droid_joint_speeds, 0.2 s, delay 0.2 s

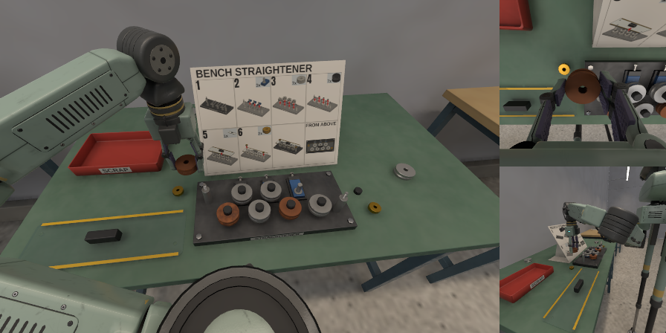R joints -79 105 69 120 66 100 -44, 592 104 124, -1 -1 -100, -1 -100 1, 53. Torso joints 619. Base. Head -7 49. Camera 234 -9 496, 66 -8 -75, -12 -99 0

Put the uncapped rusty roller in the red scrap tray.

[0.11, -0.06, 0.20, -0.66, 0.25, 0.07, 0.60, 0.65, 0.001, 0.000, 0.000, 0.00, 0.00, 0.00]
